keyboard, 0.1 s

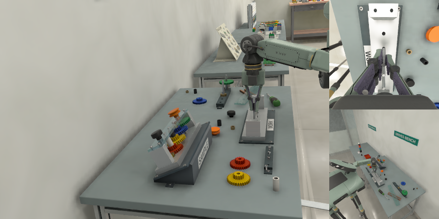R 306 459 1284, 0 100 0, -95 0 31, 7. Base. Camera 568, -4 32 95, 99 11 0

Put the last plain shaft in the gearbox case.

> f5 x7
